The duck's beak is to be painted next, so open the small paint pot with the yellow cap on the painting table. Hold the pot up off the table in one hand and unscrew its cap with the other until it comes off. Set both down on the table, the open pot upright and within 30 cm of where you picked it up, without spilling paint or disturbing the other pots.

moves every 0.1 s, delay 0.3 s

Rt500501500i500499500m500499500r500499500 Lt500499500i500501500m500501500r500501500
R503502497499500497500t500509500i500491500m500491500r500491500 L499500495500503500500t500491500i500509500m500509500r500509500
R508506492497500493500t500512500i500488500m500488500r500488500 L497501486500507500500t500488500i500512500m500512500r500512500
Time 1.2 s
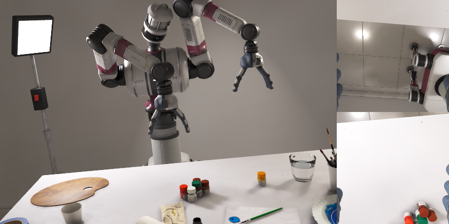C513 R491592562500600500600500499126t500425645i523574647m500574647r477574647e430497597 L586563599500600500400500501126t500576645i523426647m500426647r477426647e524467631

R515509485494500486500t500511499i500489499m500489499r500489499 L494503473500514500500t500489500i500511500m500511500r500511500
R523511479492500479500t500508499i500490499m500490499r500490499 L492505460500521500500t500492500i500511500m500511500r500511500
R528509476490500474500t500507500i500489500m500489500r500489500 L490506452500524500500t500493500i500511500m500511500r500511500
R531504476489500473500t500506500i500488500m500488500r500488500 L489507450500524500500t500494500i500511500m500511500r500511500
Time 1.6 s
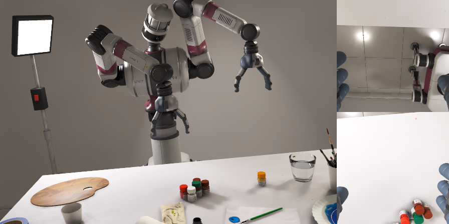C513 R494593560507600497600493499112t500434646i523563647m500563647r477563647e429497596 L585564594500600500400500508112t500566645i523436647m500436647r477436647e524467630

R531498478489500473500t500507500i500488500m500488500r500488500 L489508450499524500500t500494500i500511500m500511500r500511500
R531494480490500473500t500507500i500488500m500488500r500488500 L490510451499524501500t500493499i500511500m500511500r500511500
R529489482490500472500t500508499i500488500m500488500r500488500 L490512451499524501500t500492499i500510500m500510500r500510500e512516475
R527486483489500472500t500509499i500488500m500488500r500488500 L489514451499523500500t500491500i500504500m500504500r500504500
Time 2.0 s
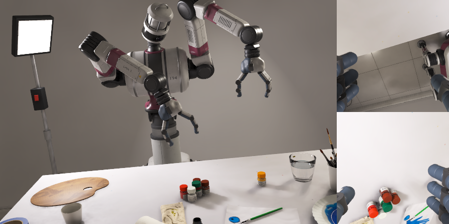C513 R509596549547587482588453503088t500443645i523548647m500548647r477548647e421505592 L581567572501600501411500546089t500558646i523451647m500451647r477451647e530472621

R524483485489500472500t500510500i500489500m500489500r500489500 L489515452499523500500t500490500i500504500m500504500r500504500
R523480487489499473500t500511500i500495500m500495500r500495500 L490517453499524500500t500490500
R520478489489499473500t500511500i500496500m500496500r500496500 L490521454499524500500t500497500i500504500m500504500r500504500
R518478491490500472500t500511500e488540491 L489524455499524500500t500487499i500509499m500509499r500509499
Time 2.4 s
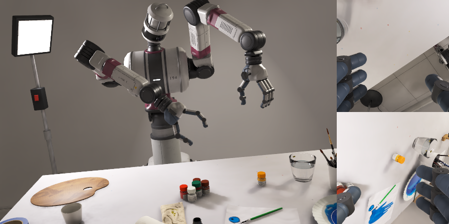C513 R520590542573563473567427511068t500451645i523536647m500536647r477536647e417511589 L577572553500600501429499571074t500550645i523459647m500459647r477459647e534478612

R514477493490500472500t500501500i500499500m500499500r500499500 L490526457499525500500t500499500i500501500m500501500r500501500
R512476495490500473500t500509499i500494499m500494499r500494499 L491529460499526500500t500488498i500504499m500504499r500504499
R509477498489499473500t500504500i500499500m500499500r500499500 L491534463499526500500t500501500i500496500m500496500r500496500
R508478502489499472500t500505500 L492538466498526500500
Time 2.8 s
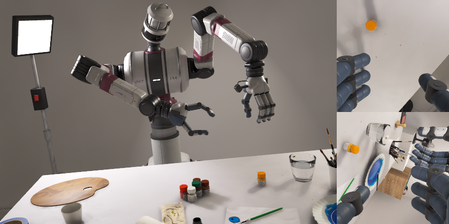C513 R529580538591525467534409523051t500462645i523531647m500531647r477531647e412526585 L572581534500600501459499591058t500540645i523465646m500465646r477465646e540489600

R506482505491499474500t500506499i500498500m500498500r500498500 L493538473499524501500
R505485506492499478500t500502500i500501500m500501500r500501500 L495536480499521500500
R503489505493500483500 L497528487499516500500
R502493504495500488500 L498519493499511500500
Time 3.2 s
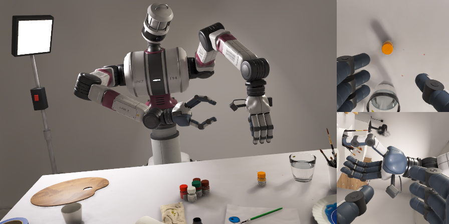C513 R532569538592479468493408538044t500467645i523529646m500529646r477529646e412547583 L569598517500600501500499600059t500539645i523462646m500462646r477462646e547511588

R501496503498500493500 L499510497499506500500
L500504499
hold
R500501500
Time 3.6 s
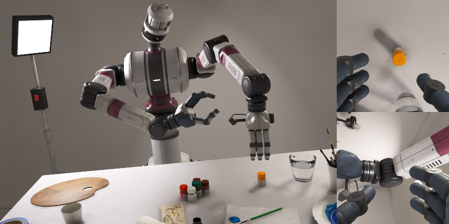C513 R533565539587460470476414544044t500468645i523530646m500530646r477530646e416554583 L568607513500600500518500598061t500540645i523462646m500462646r477462646e549519585

hold
hold
L503506502t500495500i500505500m500505500r500505500
L506514504t500488500i500512500m500512500r500512500
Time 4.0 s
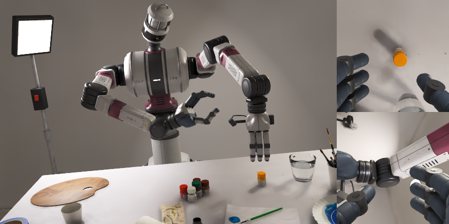C513 R533565540587460470475414544044t500468645i523530646m500530646r477530646e416554583 L568607513500600500518500598061t500540645i523462646m500462646r477462646e549519585

L508521506t500491500i500508500m500508500r500508500
L508525506t500491498
L506527506t500497500i500503500m500503500r500503500
L505527504t500492498i500505499m500505499r500505499
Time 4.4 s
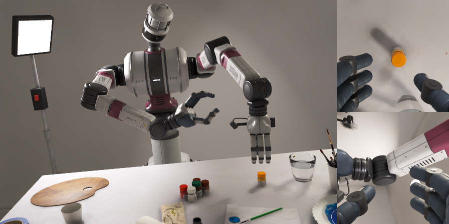C513 R533565540587460470475414544044t500468645i523530646m500530646r477530646e416554583 L570612515500600500518500598045t500533645i523470647m500470647r477470647e550521585

L503524502t500481495i500511498m500511498r500511498
L501519500t500497500i500502500m500502500r500502500
L500514500t500504502
L500509500
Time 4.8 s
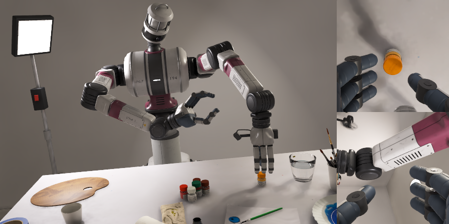C513 R533565540587460470475414544044t500468645i523530646m500530646r477530646e416554583 L572622517500600500518500598035t500527644i523473646m500473646r477473646e551525584

hold
hold
hold
L500500500t500501500
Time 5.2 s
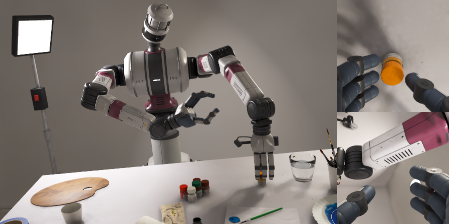C513 R533565540587460470475414544044t500468645i523530646m500530646r477530646e416554583 L572628517500600500518500598033t500526645i523475646m500475646r477475646e552530583

Lt500495500i500504500m500504500r500504500
hold
L500500499t500494500i500504500m500504500r500504500
Lt500494500i500504500m500504500r500504500
Lt500495500i500504500m500504500r500504500
Lt500494499i500504500m500504500r500504500
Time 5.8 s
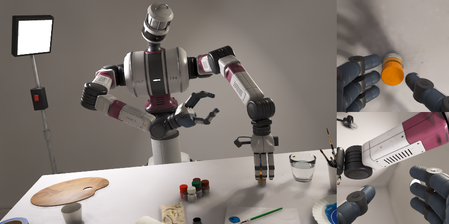C513 R533565540587460470475414544044t500468645i523530646m500530646r477530646e416554583 L572628517500600500518500598029t500524645i523477646m500477646r477477646e552530583

Lt500500499i500504500m500499500r500504500
Lt500501500i500504501r500504501
Li500504501r500504501
Li500505500r500505500
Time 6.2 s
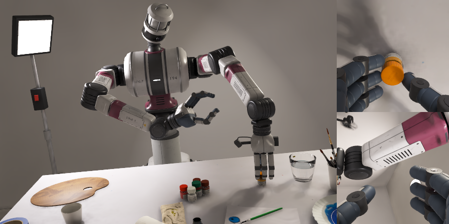C513 R533565540587460470475414544044t500468645i523530646m500530646r477530646e416554583 L572627516500600500518500598022t500519645i523482646m500479647r477482646e552530583

Li500502500r500506500
Li500501499r500506499
Lr500506499
Lr500506499
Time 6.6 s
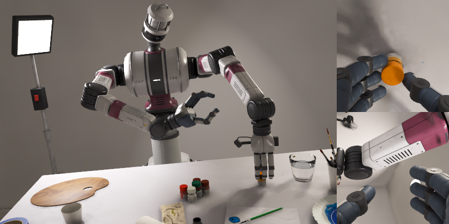C513 R533565540587460470475414544044t500468645i523530646m500530646r477530646e416554583 L572628516500600500518500598025t500521645i523485647m500478647r477487647e552530583

Lt500498499r500499500
Lt500494498i500504499m500503499r500500499
Lt500491497i500505498m500504499r500501499
hold
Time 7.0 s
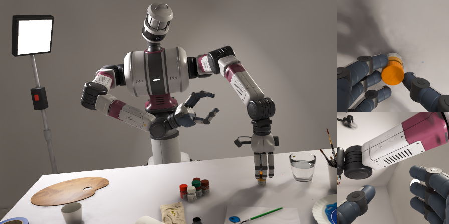C513 R533565540587460470475414544044t500468645i523530646m500530646r477530646e416554583 L572628516500600500518500598025t500521645i523485647m500479647r477493646e552530583

Lt500492497i500506498m500504499r500503499
Lt500491497i500507498m500506499
Li500508497m500506498r500502499
Lt500491497
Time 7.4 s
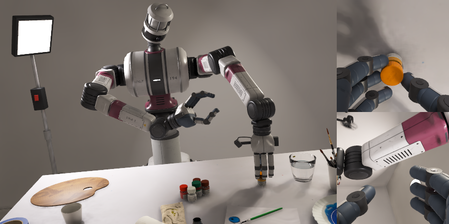C513 R533565540587460470475414544044t500468645i523530646m500530646r477530646e416554583 L572628516500600500518500598021t500518644i523485647m500479646r477494645e552530583

Lm500507498r500501500
Lr500501500
hold
hold
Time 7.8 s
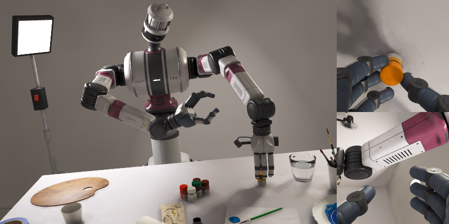C513 R533565540587460470475414544044t500468645i523530646m500530646r477530646e416554583 L572628516500600500518500598020t500518644i523486647m500479646r477497645e552530583

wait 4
R501500501499500498500 L500490500
R502499503499500496500 L500478500
R503498505498501494500 L500461500501503501500e497476505
R503498507497502491500 L499449501502507502500
R503499508497502490500 L498443502502513505500t500491497i500509497r500501500
R504498508497502490500 L497442503503518507500t500489496m500508498
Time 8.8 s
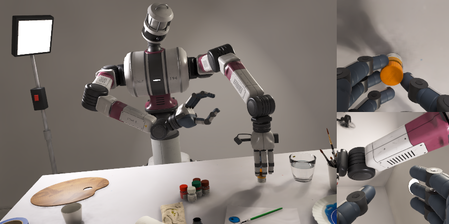C513 R534565540585457470473415544044t500468645i523530646m500530646r477530646e417555584 L572623516500600500518500598020t500518644i523486646m500480646r477497644e552527584

R503498507497502490500e511519505 L496443505504522508500t500488495i500510496r500502499
R502499508497501490500e511520506 L493444507503525509500t500487495m500509497r500502499
R500499508497501490500e512517506 L490446510502527511500
R500499509497502490500 L487447513502528512500i500511496
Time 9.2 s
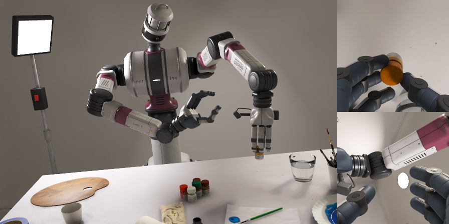C513 R535563543578445470463421549044t500468645i523530646m500530646r477530646e421562585 L571600517494600503535499594020t500517644i523486646m500480646r477497644e554514587

R500500509498502490500 L486450516501528513500
R500501508498502490500 L483453517500528514500
R500501509497502490500 L479456521499528514500
R499501509497502490500 L476458525498527514500
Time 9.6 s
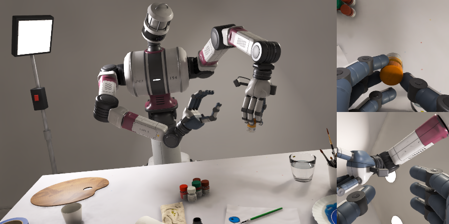C513 R535563547567432471452430553044t500468645i523530646m500530646r477530646e428571588 L566574522480597512572506570019t500517644i523486646m500480646r477499644e559505593

R498502510497502490500 L472462529498526515500
R498502510497501490500 L469469532497525515500
R499503509498501491500 L469480531497521513500e500472524
R499503508498501493500 L472488528498515510500
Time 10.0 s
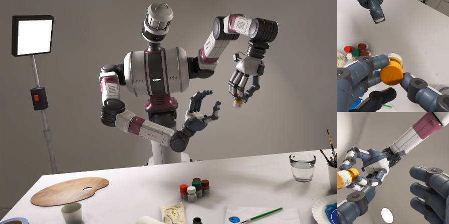C513 R534563550557423472445439557044t500468645i523530646m500530646r477530646e432576590 L558557530468593518589522540019t500517644i523486646m500480646r477499644e561497597

R499502505499501495500 L479496521499509506500
R500501503499501497500 L487500513499505504500
L494501506t500490497i500510497m500508498r500499501
R500500500500500499500 L498501502500501501500t500493498i500508498m500507498r500498501
